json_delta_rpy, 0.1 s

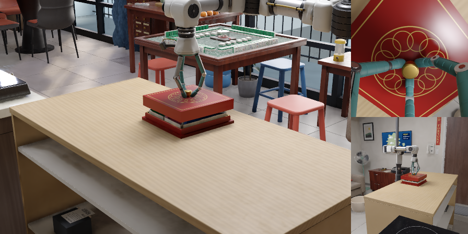R 152 -725 99, 0 0 -100, -92 40 0, 17, tips 0 -14 198, 13 8 198, -14 8 198. Base. Camera 1822 -317 652, -91 -25 -35, -26 97 -1

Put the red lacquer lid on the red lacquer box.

{"arm": {"grip": 0.32}}
